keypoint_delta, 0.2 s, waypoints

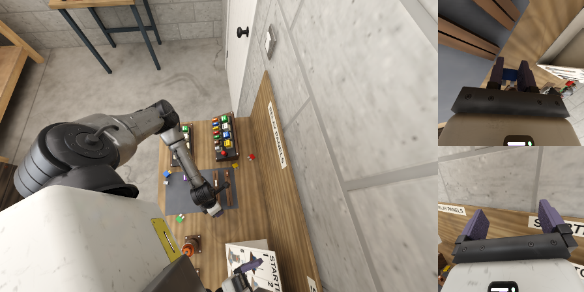R 117 514 -166, 83 -38 42, 38 -17 -91, 94. L -7 850 15, 34 88 -34, 48 -47 -75, 28. Base. Head 56 69. Camera 907, 0 93 36, 100 0 0

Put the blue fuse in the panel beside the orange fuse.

L497495513482513510463501480 B500500500 E499500
